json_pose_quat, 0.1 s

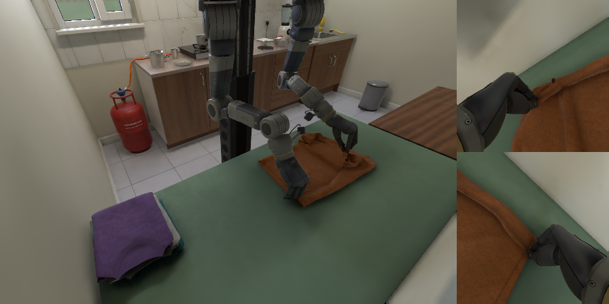R 466 -195 819, -4 0 -100, 100 -2 -4, 0, tips 14 43 125, 20 49 125, 5 47 126, -12 47 122, -28 49 110. L 455 107 860, 34 8 -94, -91 -21 -35, 0, tips 12 -40 125, 17 -53 126, 3 -45 124, -13 -47 122, -28 -49 110. Base. Camera 733 -627 1354, -66 44 -61, 57 82 -2
{"right": {"position": [0.466, -0.195, 0.819], "rotation": [0.014, -0.714, -0.700, 0.014], "gripper": 0.000, "thumb": [0.014, 0.043, 0.125], "index": [0.020, 0.049, 0.125], "middle": [0.005, 0.047, 0.126], "ring": [-0.012, 0.047, 0.122], "little": [-0.028, 0.049, 0.110]}, "left": {"position": [0.455, 0.107, 0.860], "rotation": [0.140, -0.770, 0.613, -0.111], "gripper": 0.000, "thumb": [0.012, -0.040, 0.125], "index": [0.017, -0.053, 0.126], "middle": [0.003, -0.045, 0.124], "ring": [-0.013, -0.047, 0.122], "little": [-0.028, -0.049, 0.110]}, "base": [0.000, 0.000, 0.000]}

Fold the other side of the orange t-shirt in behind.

{"right": {"position": [0.465, -0.196, 0.819], "thumb": [0.017, 0.064, 0.115], "index": [0.020, 0.039, 0.121], "middle": [0.005, 0.041, 0.122]}, "left": {"position": [0.449, 0.107, 0.851], "rotation": [0.144, -0.773, 0.607, -0.114], "thumb": [0.018, -0.068, 0.114], "index": [0.020, -0.035, 0.119], "middle": [0.004, -0.042, 0.122], "little": [-0.028, -0.050, 0.110]}}
